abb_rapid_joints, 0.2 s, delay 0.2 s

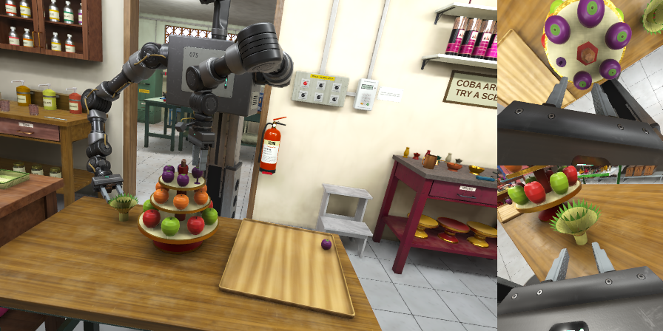R joints -2 57 -67 88 11 30 -151, 303 -281 54, 48 79 -37, 85 -52 0, 45. L joints 97 5 -113 130 -68 -9 -9, 339 78 281, 0 0 -100, -66 -75 0, 46. Torso joints 876. Base. Camera 1208 440 578, -94 -20 -29, -25 96 13
T_ROB_R: MoveAbsJ [-1.7,56.8,-66.6,88.0,10.8,29.7,-151.1], vmax, fine, tool0;
T_ROB_R: g_MoveTo 44.6;
T_ROB_L: MoveAbsJ [97.3,4.8,-113.4,130.3,-67.9,-9.0,-9.2], vmax, fine, tool0;
T_ROB_L: g_MoveTo 45.9;
Set_torso [876.4];
Set_base [0.0,0.0,0.0];

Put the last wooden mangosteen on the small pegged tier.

T_ROB_R: MoveAbsJ [-1.7,56.8,-66.6,88.1,10.8,29.7,-151.0], vmax, fine, tool0;
T_ROB_L: MoveAbsJ [98.3,19.6,-117.2,136.0,-67.0,-11.3,-17.9], vmax, fine, tool0;
Set_base [-0.2,0.0,0.0];
